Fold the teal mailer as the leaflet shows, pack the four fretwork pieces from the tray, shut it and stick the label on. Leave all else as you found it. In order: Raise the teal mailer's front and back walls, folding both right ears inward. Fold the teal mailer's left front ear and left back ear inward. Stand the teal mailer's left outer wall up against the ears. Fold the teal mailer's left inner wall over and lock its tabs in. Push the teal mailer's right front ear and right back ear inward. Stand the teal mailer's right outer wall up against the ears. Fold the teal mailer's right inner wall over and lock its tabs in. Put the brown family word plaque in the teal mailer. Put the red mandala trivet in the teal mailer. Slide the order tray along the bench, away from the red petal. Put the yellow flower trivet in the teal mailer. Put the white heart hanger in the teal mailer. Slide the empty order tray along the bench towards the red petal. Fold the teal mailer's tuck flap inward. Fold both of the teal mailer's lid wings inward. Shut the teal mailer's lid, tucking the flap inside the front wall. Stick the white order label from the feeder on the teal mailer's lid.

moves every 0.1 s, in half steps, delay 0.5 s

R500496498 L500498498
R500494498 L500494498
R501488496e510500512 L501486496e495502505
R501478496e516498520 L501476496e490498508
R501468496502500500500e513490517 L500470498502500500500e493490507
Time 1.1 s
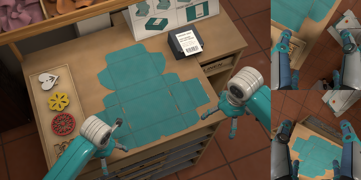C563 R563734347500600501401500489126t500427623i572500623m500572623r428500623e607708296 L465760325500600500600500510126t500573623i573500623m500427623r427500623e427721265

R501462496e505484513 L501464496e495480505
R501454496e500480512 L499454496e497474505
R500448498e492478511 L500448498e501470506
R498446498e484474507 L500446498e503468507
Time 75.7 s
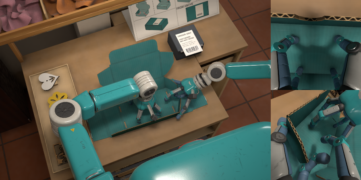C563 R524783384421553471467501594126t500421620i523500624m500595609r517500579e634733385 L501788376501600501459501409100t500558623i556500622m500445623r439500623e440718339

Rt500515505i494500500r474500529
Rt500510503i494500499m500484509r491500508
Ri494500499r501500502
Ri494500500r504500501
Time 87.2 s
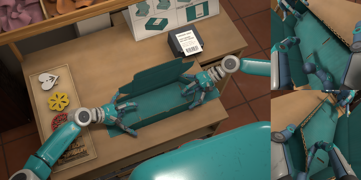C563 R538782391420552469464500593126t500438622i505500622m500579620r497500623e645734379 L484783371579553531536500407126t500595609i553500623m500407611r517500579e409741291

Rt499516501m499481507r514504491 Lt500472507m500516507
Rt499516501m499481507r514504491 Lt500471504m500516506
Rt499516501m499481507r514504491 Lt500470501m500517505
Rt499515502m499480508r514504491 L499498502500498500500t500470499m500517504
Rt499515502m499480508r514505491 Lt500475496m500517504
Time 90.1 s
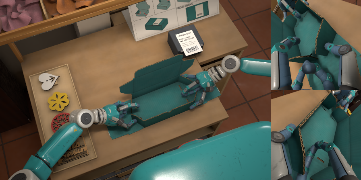C563 R539783391421552468463500593126t500437622i505500622m500581619r497500623e645734379 L487783370578553531537500407050t500535623i553500623m500472625r517500579e410741292

Lt500506502
Lt500506502
hold
L502496494501498498500
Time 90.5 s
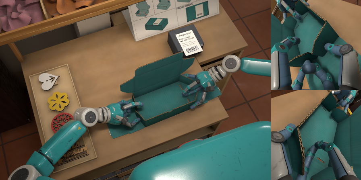C563 R540783391421552468463500593126t500437621i505500622m500583618r497500623e645734379 L490784372579554531537500407047t500535622i553500623m500474624r517500579e410740295

L481494483501494498500
L467488478495488496500t500496499
L467480484483484494500
L474476489473480493500t500496499
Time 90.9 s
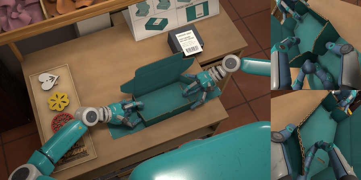C563 R540783391421552468462500593126t500437621i505500622m500583618r497500623e645734379 L490783372579554530536500407050t500539624i553500623m500475624r517500579e411740295

L477474492471480492500
L481476493469478491500
L491478497468476489500
L496482499467476486500
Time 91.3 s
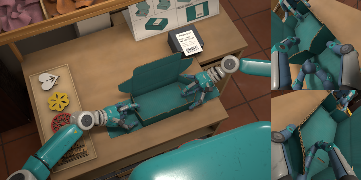C563 R538783391420552469463500593126t500438622i505500622m500583618r497500623e645735379 L485781368578553533543493410048t500537623i553500623m500476624r517500579e407738290

L498482499467476486500
L498484499466476488500
L498484499466474488500
L499486497474480491500
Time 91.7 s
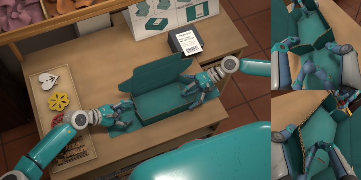C563 R538783391420552469464500593126t500438622i505500622m500583618r497500623e645735379 L481776367576556533557466425047t500536623i553500623m500476624r517500579e404731289

L499492497487492495500
L501496498496498499500
hold
hold
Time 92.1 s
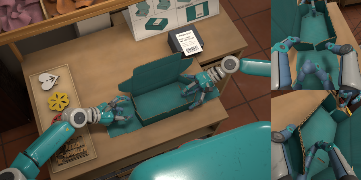C563 R538783391420552469464500593126t500438622i505500622m500583618r497500623e645735379 L480774367575557532564446445047t500536623i553500623m500476624r517500579e403727290

Lt500520500i504500500m500490500r497500509
Lm500486502r495500512
Lm500486502r494500512
Lm500486500r493500511
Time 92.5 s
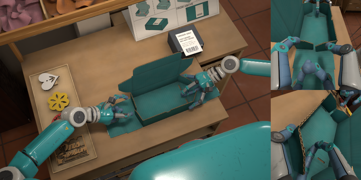C563 R538783391420552469464500593126t500438622i505500622m500583618r497500623e645735379 L480773367575557532565442451047t500536623i553500623m500476624r517500579e403726290

Lm500488499r492500511
Lm500489499r491500511
Lm500488498r491500510
Lm500490498r490500510
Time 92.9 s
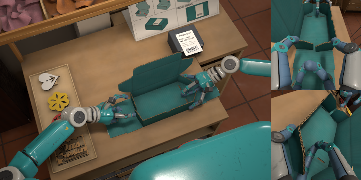C563 R538783391420552469464500593126t500438622i505500622m500583618r497500623e645735379 L480773367575557532565442451077t500555623i556500623m500464626r513500590e403726290

Lr489500509
Lr488500509
Lr488500508
Lr487500507
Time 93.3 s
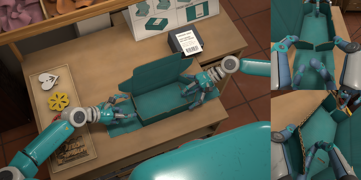C563 R538783391420552469464500593126t500438622i505500622m500583618r497500623e645735379 L480773367575557532565442451092t500556623i556500623m500450625r504500602e403726290

L497498497499500504500r486500506
L479494488493502519500r486500506
L458490481485502537500r485500505e488430511
L449490476482502547500r485500504e490420516
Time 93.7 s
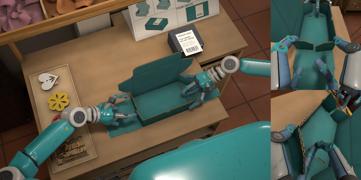C563 R538783391420552469464500593126t500438622i505500622m500583618r497500623e645735379 L480773367575557532565442451099t500556623i556500623m500444623r491500614e403726290

L447490475482502547500r484500503
L447490475480502546500r484500502
L453490477481500544500r484500501
L471494486488500528500r485500499
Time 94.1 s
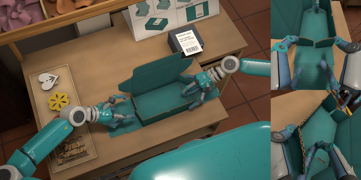C563 R538783391420552469464500593126t500438622i505500622m500583618r497500623e645734379 L476773365567569528572449454099t500556623i556500623m500444623r474500621e402718291

Lr488500499
Lr493500499
hold
hold
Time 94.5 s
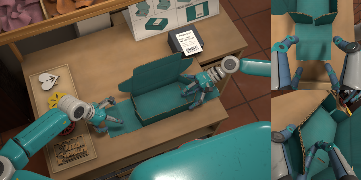C563 R538783391420552469464500593126t500438622i505500622m500583618r497500623e645735379 L464772360539591516586470459099t500556623i556500623m500444623r455500624e401706294

hold
Lt500501500i502500500m500499500r497500500
Lt500505501i513500499m500495501r487500499
Lt500511501i527500494m500489501r474500494
Lt500511501i534500487m500487500r469500490
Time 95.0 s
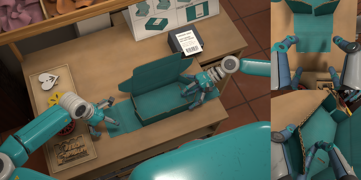C563 R538783391420552469464500593126t500438622i505500622m500583618r497500623e645735379 L462772359535593514587473459099t500556623i556500623m500444623r444500623e402705295

Lt500510499i523500490m500489499r477500490
Lt500506499i513500492r487500491
Li507500495m500498500r494500495
Ri488500492r514500490 Lr493500494
Ri489500492r513500490
Rt500517502i488500492 L501500498499496502500t500491500m500509500r496500496
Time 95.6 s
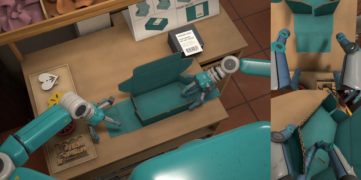C563 R538783391420552469464500593126t500438622i505500622m500583618r497500623e645735379 L462772359535593514587473459123t500568624i586500616m500431624r415500617e402705295

Rr513500491 L500504500496490505500t500488500m500512500
Rr512500491 L502508501494484504500t500489500m500511500
Ri487500492r514500492 L502510501494482504500t500492499m500510499
L500510500494484504500t500494500m500511500
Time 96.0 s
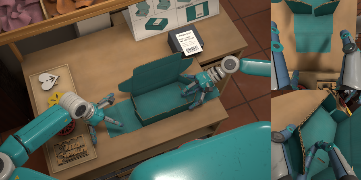C563 R538783391420552469464500593126t500438622i506500622m500583618r497500622e645735379 L462772359535593514587473459126t500572623i595500609m500427623r406500611e402705295

L500508500494484506500t500495500m500511500
L502510501494482506500t500494500m500512500
L502510501496482505500t500493500m500511498
L500510500496484505500t500493500m500512494
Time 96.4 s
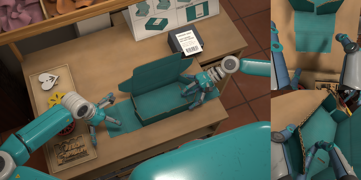C563 R538783391420552469464500593126t500438622i506500622m500583618r497500622e645735379 L462774360532594514591474467107t500560624i596500609m500440624r404500608e402706297

L500510500494484504500t500492500m500512490
L501508503494484504500t500492498m500512490
L502508501494484506500t500493496m500511493
L500510500494482506500t500491493m500511497
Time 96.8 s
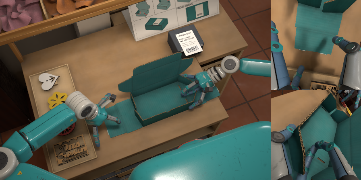C563 R538783391420552469464500593126t500438622i506500622m500583618r497500623e645735379 L462776360526596513595477481086t500552623i596500609m500453623r404500608e403707299

L499510502494482504500t500489491m500506499
L501508503494484504500t500488492m500505500
L502508501494484506500t500491495
L502510501494484504500t500494498
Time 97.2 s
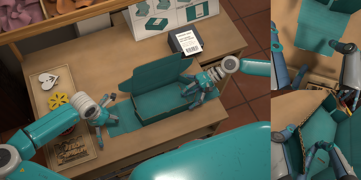C563 R538783391420552469464500593126t500438622i506500622m500583618r497500623e645735379 L462779360521597512598480493060t500542622i596500609m500469613r404500608e404708302

L502510501494484504500t500495499
L500510500495482507500t500503502m500503499
L499508502495482507500t500498500m500500499
L502508501494484504500t500497500m500499500
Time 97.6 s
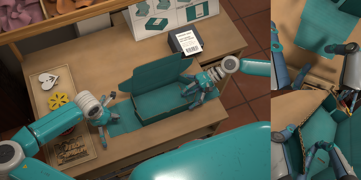C563 R538783391420552469464500593126t500438622i506500622m500583618r497500623e645735379 L462782361516598509598484507038t500529612i596500609m500477611r404500608e406710305

L502510501494484504500t500496499
L502510501494484504500
L502510501494484504500
L500506500496486505500
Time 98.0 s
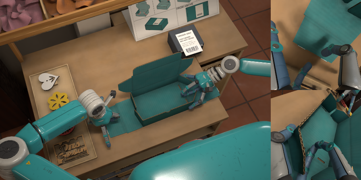C563 R538783391420552469464500593126t500438622i506500622m500583618r497500623e645735379 L462784361510599507597488521033t500526612i596500609m500479611r404500608e408712308

hold
hold
hold
hold
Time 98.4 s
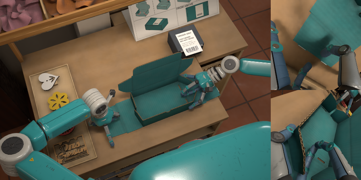C563 R538783391420552469464500593126t500438622i506500622m500583618r497500623e645735379 L462787362507600503594493533031t500522611i596500609m500478611r404500608e409713311

L503508499
L505518498e504504506
L506522496e506508506
L505518498
L503512497
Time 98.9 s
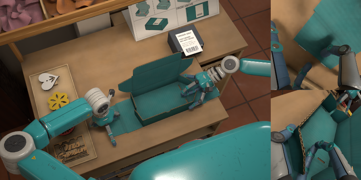C563 R538783391420552469464500593126t500438622i506500622m500583618r497500623e645735379 L462788362505600502593495537031t500522611i596500609m500478611r404500608e410714312

L501510496498500499500
Lm500500501
Lt500502503
L501508496
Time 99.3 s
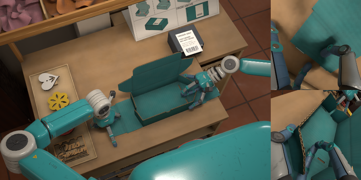C563 R538783391420552469464500593126t500438622i506500622m500583618r497500623e645734379 L463792362505600503593495537029t500521610i596500609m500478611r404500608e411715313

L507508498t500503504m500500502
L512508502
L516506503
L518506504t500506505m500500503
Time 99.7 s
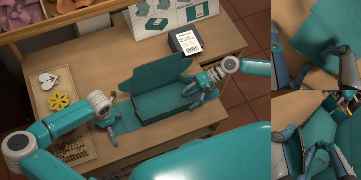C563 R538783391420552469464500593126t500438622i506500622m500583618r497500623e645734379 L464792362505600502593494537029t500520609i596500609m500478610r404500608e411715313

L518506504t500507505
L518506504t500507505
L516508501t500507505m500503502
Lm500505501
